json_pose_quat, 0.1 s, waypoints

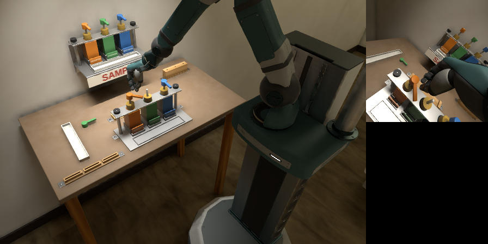R 287 -483 1055, 15 2 -99, 20 -98 1, 2, tips 15 39 124, 21 55 126, 4 56 126. Base. Camera 709 362 1720, -46 -58 -67, -79 61 2
{"arm": {"position": [0.287, -0.483, 1.055], "rotation": [0.003, -0.992, -0.103, -0.074], "gripper": 0.002, "thumb": [0.015, 0.039, 0.124], "index": [0.021, 0.055, 0.126], "middle": [0.004, 0.056, 0.126]}, "base": [0.000, 0.000, 0.000]}

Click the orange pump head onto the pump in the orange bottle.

{"arm": {"position": [0.283, -0.482, 1.056], "rotation": [0.006, -0.991, -0.120, -0.060], "gripper": 0.003, "thumb": [0.015, 0.037, 0.124], "index": [0.021, 0.056, 0.126]}}
